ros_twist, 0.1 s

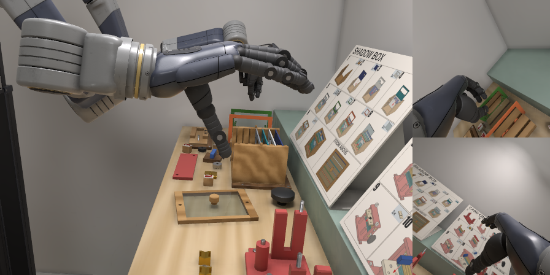R 527 -403 293, 70 12 -71, 70 12 71, 96, tips 15 -12 123, 21 106 124, 4 106 125, -13 107 122, -28 104 102. L 578 346 167, 9 13 -99, -36 -92 -16, 12, tips 15 -33 124, 24 -60 125, 6 -61 125, -10 -40 66, -21 -39 59. Base. Camera 484 -836 406, -4 95 -31, 100 6 3

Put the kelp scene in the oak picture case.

right_twist: {linear: {x: 0.000, y: 0.000, z: 0.000}, angular: {x: 0.00, y: 0.00, z: 0.00}}
right_gripper: {position: 0.096}
right_thumb: {thumb_x: 0.000, thumb_y: 0.000, thumb_z: 0.000}
right_index: {index_x: 0.000, index_y: 0.000, index_z: 0.000}
right_middle: {middle_x: 0.000, middle_y: 0.000, middle_z: 0.000}
right_ring: {ring_x: 0.000, ring_y: 0.000, ring_z: 0.000}
right_little: {little_x: 0.000, little_y: 0.000, little_z: 0.000}
left_twist: {linear: {x: -0.001, y: 0.102, z: -0.106}, angular: {x: -0.10, y: 0.10, z: 0.74}}
left_gripper: {position: 0.012}
left_thumb: {thumb_x: 0.000, thumb_y: 0.000, thumb_z: 0.000}
left_index: {index_x: 0.000, index_y: 0.000, index_z: 0.000}
left_middle: {middle_x: 0.000, middle_y: 0.000, middle_z: 0.000}
left_ring: {ring_x: 0.000, ring_y: 0.000, ring_z: 0.000}
left_little: {little_x: 0.000, little_y: 0.000, little_z: 0.000}
cmd_vel: {linear: {x: 0.000, y: 0.000}, angular: {z: 0.00}}
